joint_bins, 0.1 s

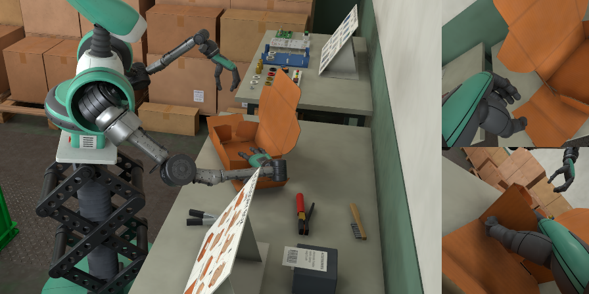R joints 50 20 -32 51 98 -86 -106, 542 -91 5, 7 46 -89, -30 86 42, 44, tips 84 60 88, 29 143 98, 3 96 128, -18 145 97, -40 123 84. L joints 30 46 -1 115 59 -89 11, 498 280 194, -3 -14 -99, -96 26 -1, 31, tips 15 -23 125, 21 -69 126, 4 -70 126, -12 -70 122, -28 -73 109. Torso joints 238. Base. Camera 158 -1586 993, 15 86 -49, 99 -16 2

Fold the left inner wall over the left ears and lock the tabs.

128 128 128 128 128 128 128 105 128 128 128 126 129 128 128 128 128 128 128 128 128 128 128 128 128 128 128 129 129 126 84 128 128 128 128 127 128 128 128 128 128 128 128 128 128 128 128 128 128 128
